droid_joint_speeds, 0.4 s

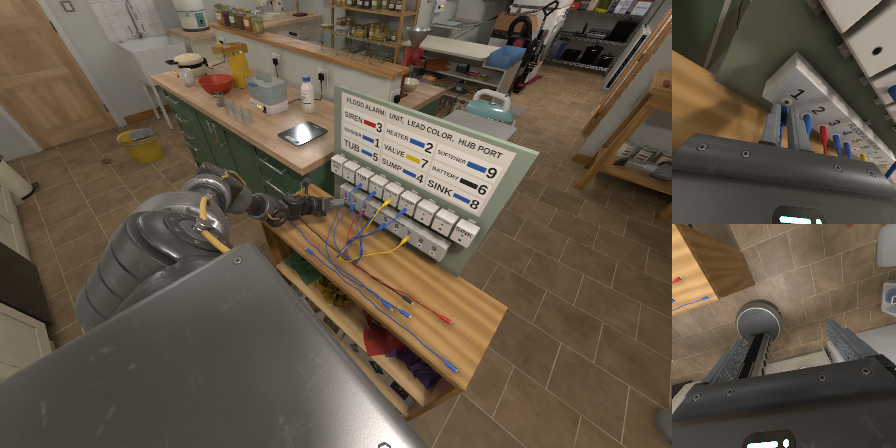R joints -20 134 30 127 -64 33 155, 389 -383 443, 0 0 -100, 0 -100 0, 110. L joints 38 62 -91 60 31 9 -59, 600 592 89, 92 -13 -36, 7 -86 50, 11. Torso joints 870. Base. Head 48 47. Camera 100 59 746, 46 51 -73, 74 -67 0

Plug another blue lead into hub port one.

[0.02, -0.01, 0.00, 0.02, -0.01, 0.00, 0.01, 0.00, 0.00, 0.02, 0.00, 0.02, 0.01, -0.01, 0.00, 0.94, 0.000, 0.001, 0.000, -0.005, 0.00, 0.00]
